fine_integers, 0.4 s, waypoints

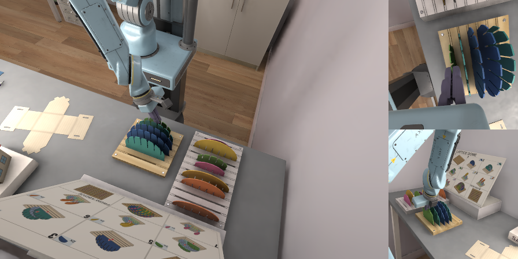R 405 244 873, 7 44 -90, 100 -1 7, 1. Camera 779 448 1447, -56 -10 -82, -33 94 11
40487,24434,87350,-19864,-20040,-5349,77

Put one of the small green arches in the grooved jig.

40517,24290,86846,-19482,-19699,-5831,0
